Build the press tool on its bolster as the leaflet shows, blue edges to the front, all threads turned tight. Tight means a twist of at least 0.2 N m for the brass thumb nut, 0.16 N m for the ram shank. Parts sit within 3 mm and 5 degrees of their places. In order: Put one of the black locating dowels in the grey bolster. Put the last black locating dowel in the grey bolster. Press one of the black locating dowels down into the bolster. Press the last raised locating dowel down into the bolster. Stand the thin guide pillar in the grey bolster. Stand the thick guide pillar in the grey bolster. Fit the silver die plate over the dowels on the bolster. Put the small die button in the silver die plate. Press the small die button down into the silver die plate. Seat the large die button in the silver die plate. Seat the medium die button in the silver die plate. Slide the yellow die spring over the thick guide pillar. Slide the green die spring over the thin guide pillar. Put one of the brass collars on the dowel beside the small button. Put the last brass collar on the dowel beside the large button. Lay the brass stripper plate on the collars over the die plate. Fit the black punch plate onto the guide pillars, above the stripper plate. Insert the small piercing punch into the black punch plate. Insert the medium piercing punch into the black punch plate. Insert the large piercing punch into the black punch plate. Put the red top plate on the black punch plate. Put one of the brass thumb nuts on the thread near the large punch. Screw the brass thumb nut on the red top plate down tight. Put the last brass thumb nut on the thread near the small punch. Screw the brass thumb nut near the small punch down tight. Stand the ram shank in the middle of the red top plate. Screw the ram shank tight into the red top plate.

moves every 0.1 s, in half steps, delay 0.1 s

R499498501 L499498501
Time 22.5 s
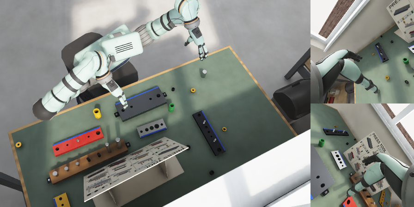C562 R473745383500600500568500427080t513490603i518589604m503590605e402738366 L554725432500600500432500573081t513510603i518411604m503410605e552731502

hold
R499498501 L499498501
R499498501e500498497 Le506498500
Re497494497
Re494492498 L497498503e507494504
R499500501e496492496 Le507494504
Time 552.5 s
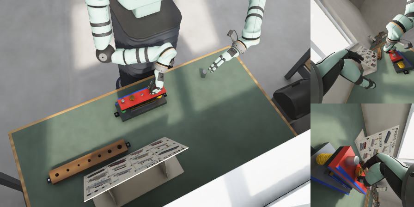C562 R508776411444582488521500402005t507526603i513551604m505537552e455749445 L580743425453585477555549568070t513502605i520420605m505419605e629706520

R512496508t501499500i500501500
Rt502499500i500501500
Rt503500500i501500500
Rt504496500i500504500m500500501
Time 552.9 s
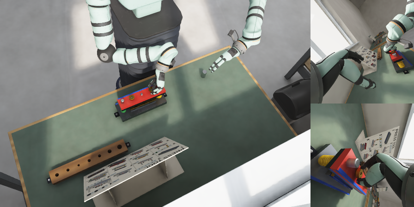C562 R509776411444582488521500402012t504521603i513555605m505537552e456749445 L581743425453585476555549568070t513502605i520420605m505419605e629706520

Rt507492501i500510500m500500505
Rt508492501i500511500
Rt505495501i500506500m500500505
Rt502499500i500501500m500500505
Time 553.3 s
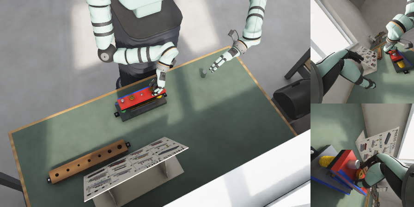C562 R510776412444582488521501402025t512514604i513565605m505537557e456750446 L581743425453585476555549568070t513502605i520420605m505419605e629706520

hold
Rt500501500m500500503
R496494502
R497492500
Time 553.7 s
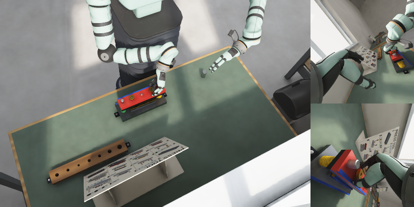C562 R510775412444582488521501402024t513514604i513565605m505537561e456750446 L581743425453585476555549568070t513502605i520420605m505419605e629706520

R499494501
hold
hold
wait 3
R497498503500490500500t500501500i500499500e488498492
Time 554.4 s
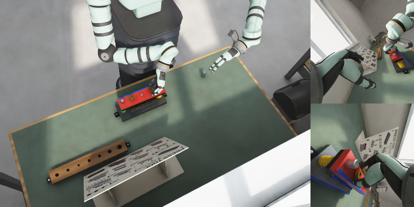C562 R510775412444582488521501402024t513514604i513565605m505537562e456750446 L581743425453585476555549568070t513502605i520420605m505419605e629706520

R497498503500480500500t501511499i501490499m500500499e478492480
R497496503499476499500t500502500i500498500m500500501
R497496503499472499500t501509499i501491499m500499500
R496496502500468500500t499497501i499503501m500500501
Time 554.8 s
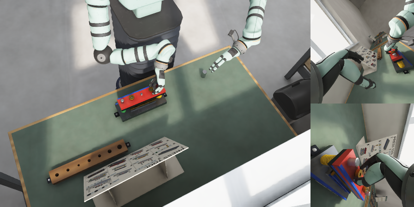C562 R510775412447582479536500407017t513519604i513560605m505537562e452748442 L581743425453585476555549568070t513502605i520420605m505419605e629706520

R496498502503464500500
R496498502503462500500t499496500
R496498504500462500500i500501500
R496498504500460500500t500500499e470438449
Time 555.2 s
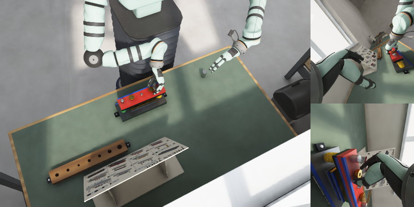C562 R510775412454582465561500421020t513516605i512562606m505537562e444738430 L581743425453585476555549568070t513502605i520420605m505419605e629706520

R496496504501460499500
R497496503501476499500
hold
Rt500500501
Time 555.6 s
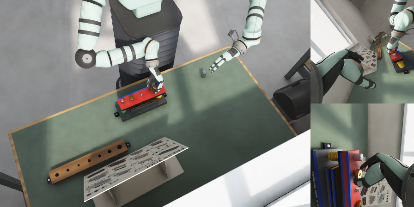C562 R510775412463582456577500436020t513517604i513562606m505537562e438728422 L580743425453585477555549568070t513502605i520420605m505419605e629706520

hold
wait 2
Rt500504500i500496500
Rt500506500i500494500
Rt500506500i500494500
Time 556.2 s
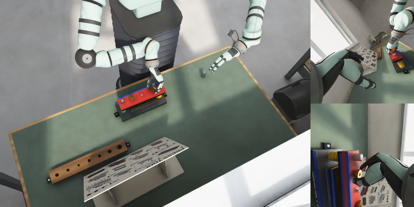C562 R510775412463582456577500436019t513517605i513561606m505537562e438728422 L581743425453585477555549568070t513502605i520420605m505419605e629706520

Rt500500499i500494500
Ri500494500
Rt500503499i500497499
Rt501518496i502486495m500500499
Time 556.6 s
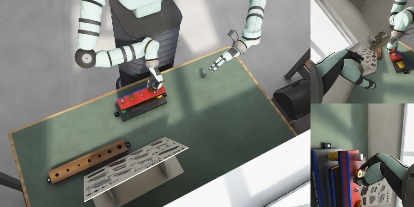C562 R510775412463582456577500436015t513518605i513555606m505537562e438728422 L580743425453585476555549568070t513502605i520420605m505419605e629706520

Rt503533488i505474487m500500497
Rt505541480i507466479
Ri507466480m500500497
Rt505539481m500500497
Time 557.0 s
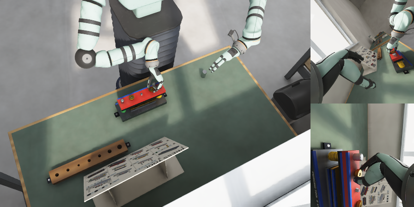C562 R510775412463582456577500436012t513520604i513552605m505537561e438728422 L580743425453585477555549568070t513502605i520420605m505419605e629706520

hold
Rm500500497
R499498501
R499498501500510500500
R500500500500522500500m500500498
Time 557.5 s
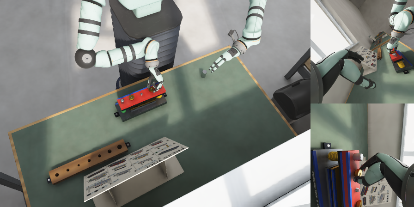C562 R510775412463582456577500436011t513521604i513552605m505537556e438728422 L580743425453585477555549568070t513502605i520420605m505419605e629706520

R500500500500528500500
R500500500500530500500
R499500499500528500500m500501498e526534528
R497500500500524500500
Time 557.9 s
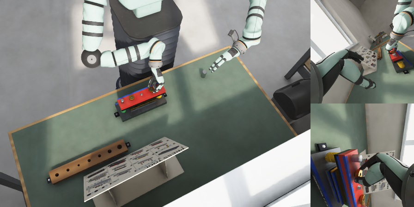C562 R510775412456582464563500422011t509521604i514552605m505537554e442735428 L581743425453585476555549568070t513502605i520420605m505419605e629706520

R497500500
Rt511539481
R496500502500502503500
hold
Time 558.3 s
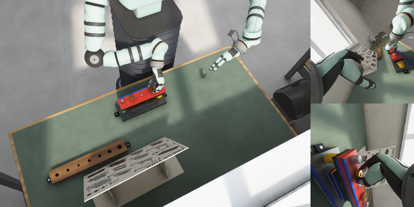C562 R510775412453582469555500416011t507521604i514552605m505538553e445739431 L581743425453585476555549568070t513502605i520420605m505419605e629706520

Rt512539481i506467481
hold
Rt513539480
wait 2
R497500500501512499500
R497500500501520499500
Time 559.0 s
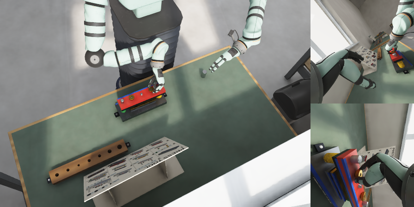C562 R510775412452582469554500416012t509521604i514552605m505538553e445739431 L581743425453585476555549568070t513502605i520420605m505419605e629706520

R496500502501514501500t513540480
R496502502
hold
hold
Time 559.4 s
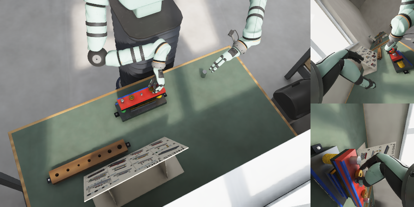C562 R510775412450582473547500412012t509520604i514552605m505538553e447742435 L581743425453585476555549568070t513502605i520420605m505419605e629706520

Rt514540479i506468481
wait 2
R496500502501512501500
R497500500501522501500
R497502500500516500500
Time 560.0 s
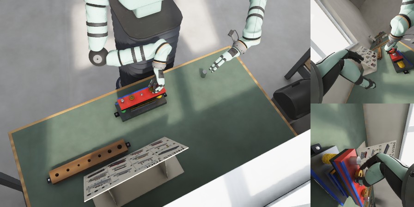C562 R510775412449582475545500410012t509520604i514552604m505538553e448744436 L581743425453585477555549568070t513502605i520420605m505419605e629706520

Rt515541479i506469483
hold
hold
hold
